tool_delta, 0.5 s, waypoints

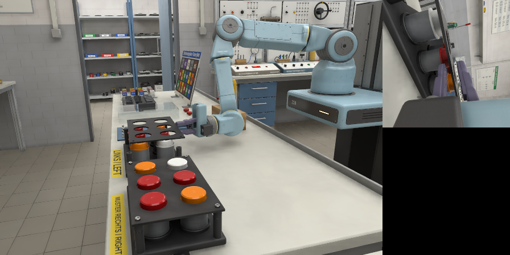R -41 259 850, -87 0 -49, 0 -100 0, 18. Base. Camera 335, -1 28 96, 100 3 0

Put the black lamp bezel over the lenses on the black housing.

R499506514500500500500 B500500500
